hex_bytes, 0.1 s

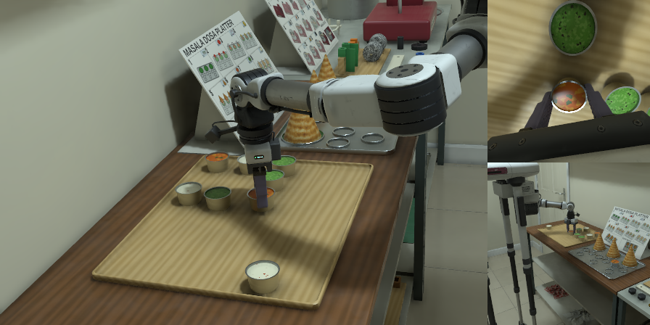R -22 595 1164, -1 100 0, -6 0 100, 54. Base. Camera 631, -4 41 91, 100 10 0

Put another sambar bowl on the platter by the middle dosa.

7DD83E768800800800878800800800
